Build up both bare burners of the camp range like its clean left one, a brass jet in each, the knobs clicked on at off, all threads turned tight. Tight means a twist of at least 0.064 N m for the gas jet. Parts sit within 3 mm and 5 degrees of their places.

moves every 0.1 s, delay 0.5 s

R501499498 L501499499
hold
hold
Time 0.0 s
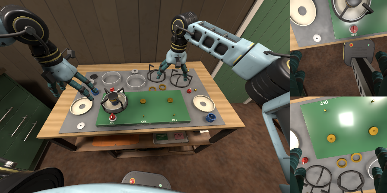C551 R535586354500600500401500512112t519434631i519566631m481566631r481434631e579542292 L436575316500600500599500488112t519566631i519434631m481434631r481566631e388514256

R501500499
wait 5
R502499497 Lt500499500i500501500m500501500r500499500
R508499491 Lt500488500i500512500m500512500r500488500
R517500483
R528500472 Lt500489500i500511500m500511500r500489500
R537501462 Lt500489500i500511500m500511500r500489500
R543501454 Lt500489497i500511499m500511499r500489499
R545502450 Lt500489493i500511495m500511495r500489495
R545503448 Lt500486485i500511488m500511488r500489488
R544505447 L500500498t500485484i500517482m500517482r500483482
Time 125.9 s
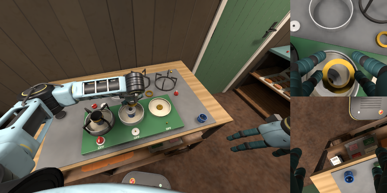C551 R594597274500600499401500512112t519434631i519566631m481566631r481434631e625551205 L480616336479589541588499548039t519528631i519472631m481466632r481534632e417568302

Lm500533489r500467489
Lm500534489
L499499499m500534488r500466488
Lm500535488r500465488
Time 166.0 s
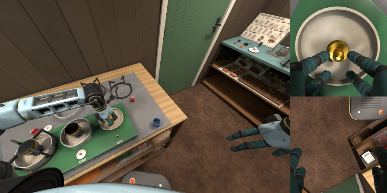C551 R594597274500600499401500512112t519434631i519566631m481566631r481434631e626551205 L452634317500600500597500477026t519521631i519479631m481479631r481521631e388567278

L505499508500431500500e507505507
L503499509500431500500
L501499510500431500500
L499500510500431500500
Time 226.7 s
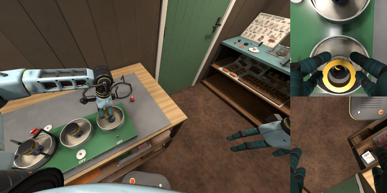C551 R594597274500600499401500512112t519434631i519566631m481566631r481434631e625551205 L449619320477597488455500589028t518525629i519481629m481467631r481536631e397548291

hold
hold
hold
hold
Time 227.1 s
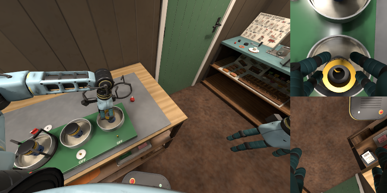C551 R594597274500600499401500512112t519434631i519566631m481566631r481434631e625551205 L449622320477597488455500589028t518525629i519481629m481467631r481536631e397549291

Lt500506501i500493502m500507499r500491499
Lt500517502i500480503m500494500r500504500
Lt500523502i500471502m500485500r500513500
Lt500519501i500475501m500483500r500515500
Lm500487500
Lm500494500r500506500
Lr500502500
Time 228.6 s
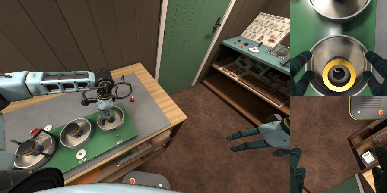C551 R594597274500600499401500512112t519434631i519566631m481566631r481434631e625551205 L449620320477597488454500589084t518550631i519450631m481450631r481550631e396548291

L502494546505477495500t500489500i500511500m500511500r500489500
L503497546506476496500t500488500i500511500m500512500r500489500e517499513
L503499546506477496500t500488500i500512500m500512500r500488500e518500513
L503502546507477496500t500488500i500512500m500512500r500488500e520501514
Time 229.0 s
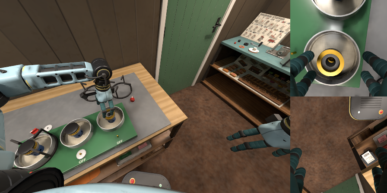C551 R594597274500600499401500512112t519434631i519566631m481566631r481434631e625551205 L450613329483598487441501581067t518541631i519458631m481458631r481542631e398547292

L502503547507477496500t500494500i500511500m500511500r500489500
L502505547508476497500t500495500i500506500m500506500r500494500
L503506545508477498500t500497499i500503499m500503499r500497499
L503509541507479498500t500493498i500508497m500508497r500492497
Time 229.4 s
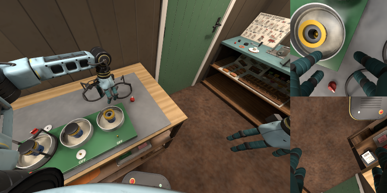C551 R594597274500600499401500512112t519434631i519566631m481566631r481434631e626551205 L452612345492599488420501561041t518527631i519470632m481470631r481530632e404547297

L503513535506482499500t500499500i500502500m500502500r500498500
L501517525505487499500
L500518514504492500500t500503501i500498501m500498501
L500513505
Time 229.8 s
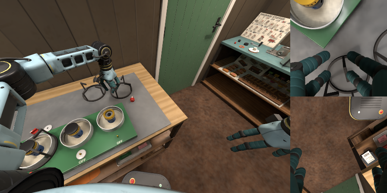C551 R594597274500600499401500512112t519434631i519566631m481566631r481434631e625551204 L453613362498600494407501536024t518519631i519479631m481479631r481521631e412548302

hold
hold
hold
hold
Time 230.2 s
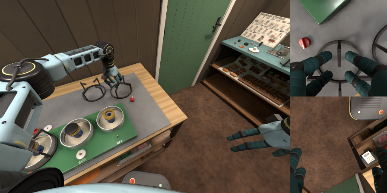C551 R594597273500600499401500512112t519434631i519566631m481566631r481434631e625551204 L454619373500600499402501518021t518518631i519481631m481482631r481519631e420552305

Le500506499
Le500513500
L499500499e501519500
Le501520499
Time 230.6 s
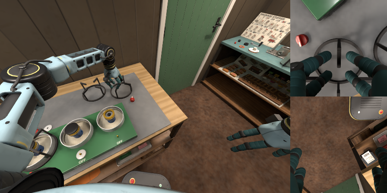C551 R594597273500600499401500512112t519434631i519566631m481566631r481434631e625551204 L454620373500600500402500517022t518519631i519481631m481481631r481519631e420552305

Le502521498
hold
hold
hold
hold
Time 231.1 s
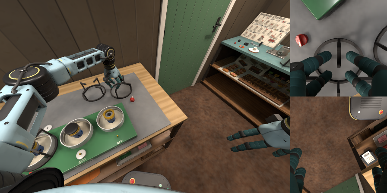C551 R594597273500600499401500512112t519434631i519566631m481566631r481434631e625551204 L454620373500600500402500518022t518519631i519481631m481481631r481519631e420557305

L499501499
L499508499
L499517499
L500522499
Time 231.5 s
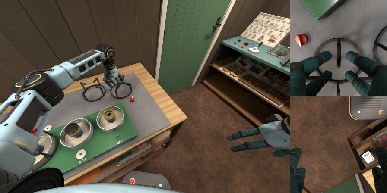C551 R594597273500600499401500512112t519434631i519566631m481566631r481434631e625551204 L454620373500600500402500518022t518519631i519481631m481481631r481519631e420561304

L500521499t500495500i500505500m500505500r500494500
L500514499
Lt500495500i500505500r500494500
Lt500494500i500505500m500505500r500494500
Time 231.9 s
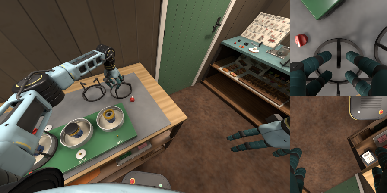C551 R594597274500600499401500512112t519434631i519566631m481566631r481434631e625551204 L454623373500600500402500518022t518519631i519481631m481481631r481519631e420562304

L499499498t500495500i500505500m500505500r500494500
Lt500494500i500505500m500505500r500494500
Lt500500499i500505500m500505500r500499500
Lt500494497i500508496m500508496r500490495
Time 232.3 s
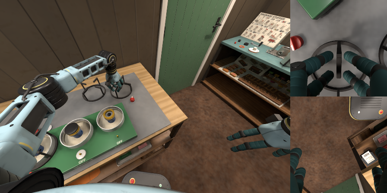C551 R594597273500600499401500512112t519434631i519566631m481566631r481434631e625551204 L454629373500600500402500517013t518514631i519485631m481485631r481514631e422565304

Lt500483491i500524486m500524486r500474485
Lt500473484i500536473m500536473r500462471
L499497499t500472482i500538470m500538470r500460468
L499488498
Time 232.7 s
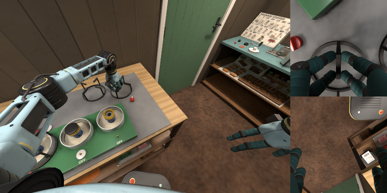C551 R594597273500600499401500512112t519434631i519566631m481566631r481434631e625551204 L454629373500600500402500518005t518511631i519489632m481489632r481511632e421564304

L498476497500501500500
L494462491500505500500t500474483i500538470
L488452485501510500500
L481448475501517500500
L474450468501522499500
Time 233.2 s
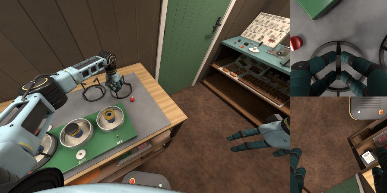C551 R594597273500600499401500512112t519434631i519566631m481566631r481434631e625551204 L454629373500600500402500518001t518508630i519491630m481491630r481508631e421564304

L469456461501527499500
L465463457501530499500
L463469454501533499500
L462474452500534499500
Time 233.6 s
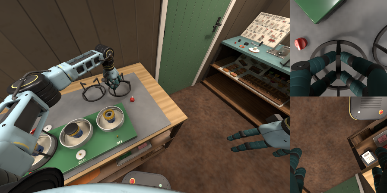C551 R594597273500600499401500512112t519434631i519566631m481566631r481434631e625551204 L451616369500600500403500525001t518508630i519491630m481491630r481508631e413559301

L461479451500535499500
L461482450500535499500
L460485449500536499500
L460487449500536499500
